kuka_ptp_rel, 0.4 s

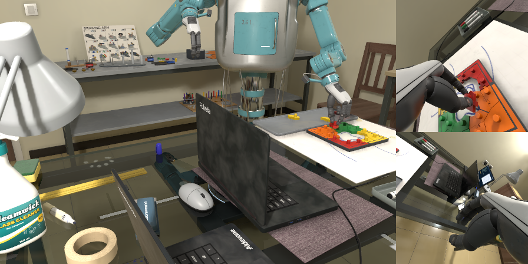R joints 36 46 -24 131 46 -94 33, 439 -230 290, 0 0 -100, 97 26 0, 31, tips 15 24 124, 24 70 125, 6 70 125. L joints 25 23 -26 87 -5 -82 67, 521 313 65, -1 0 -100, -72 -69 1, 2, tips 15 -34 125, 16 -58 126, 6 -44 71. Torso joints 364. Base. Camera 1711 6 469, -91 -16 -37, -17 99 -1

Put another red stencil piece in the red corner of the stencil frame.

R: PTP_REL {A1 -0.02, A2 0.03, A3 0.02, A4 0.13, A5 0.00, A6 -0.05, A7 0.07}
R: GRIP(31.9)
L: PTP_REL {A1 10.90, A2 -7.90, A3 2.16, A4 -23.17, A5 -6.47, A6 1.68, A7 10.69}
L: GRIP(0.0)
